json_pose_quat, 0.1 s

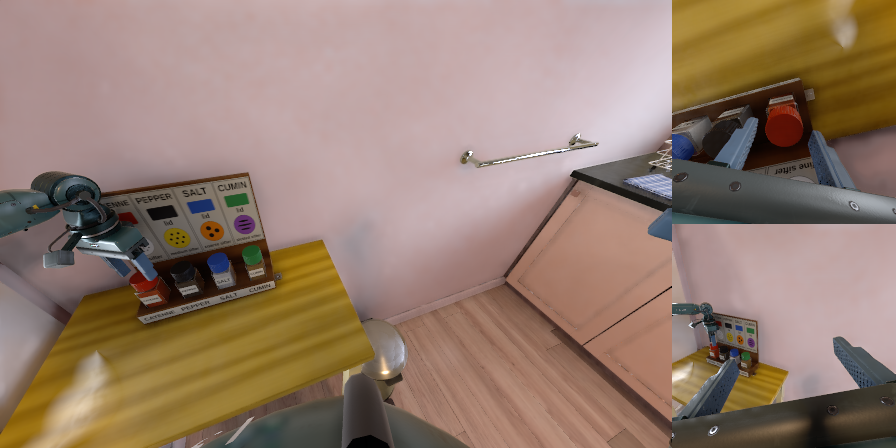R 300 -256 1369, 67 74 -7, 72 -63 28, 110. L 401 488 1051, 0 0 -100, 6 100 0, 60. Base. Camera 115 8 1449, 78 8 -62, 10 -100 0
{"right": {"position": [0.300, -0.256, 1.369], "rotation": [0.185, -0.621, -0.386, -0.656], "gripper": 0.110}, "left": {"position": [0.401, 0.488, 1.051], "rotation": [0.002, 0.028, 1.000, -0.001], "gripper": 0.060}, "base": [0.000, 0.000, 0.000]}

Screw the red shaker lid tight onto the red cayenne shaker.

{"left": {"position": [0.383, 0.476, 1.080], "rotation": [0.000, 0.027, 1.000, -0.001]}}
